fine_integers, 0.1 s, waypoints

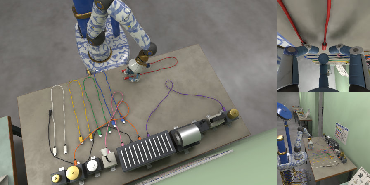R 317 104 25, 2 -55 -84, 87 -40 28, 28, tips 0 -23 133, 20 12 133, 18 -10 95. Base. Camera 866 -42 1086, -37 16 -92, 34 94 2
31672,10395,2529,22452,13275,-3705,2847,0,-2298,13283,2014,1162,13294,1761,-1041,9544,0,0,0

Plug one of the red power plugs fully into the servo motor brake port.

31612,9776,1508,22482,13294,-3755,2812,0,-2348,13278,2046,1195,13281,1797,-981,9519,-38,-23,0
